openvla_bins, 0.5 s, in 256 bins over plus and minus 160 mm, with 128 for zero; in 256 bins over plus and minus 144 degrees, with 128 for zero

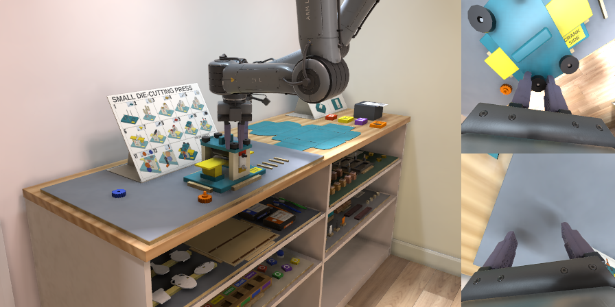R 49 -73 1628, 0 97 25, 3 25 -97, 79. L 10 -26 1206, 0 95 30, 100 -2 6, 26. Base. Camera 1307, 0 -96 -30

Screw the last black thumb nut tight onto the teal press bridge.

128 128 128 128 128 128 214 128 128 128 128 128 128 111 128 128 128
